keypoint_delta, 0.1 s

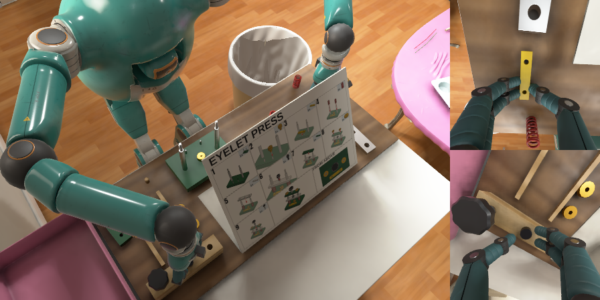R -80 812 187, 0 100 0, 28 0 96, 30, tips 0 -24 145, 12 24 147, -12 23 147. L 298 871 706, 0 100 0, -80 0 -60, 11, tips 0 14 145, 12 -14 146, -12 -14 146. Base. Camera 900, 0 86 51, 100 -1 0

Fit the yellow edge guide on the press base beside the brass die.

R500500500499500496501500504t500499500i500500500m500501500 L498490500510501506492501494t500487494i500510496m500510496
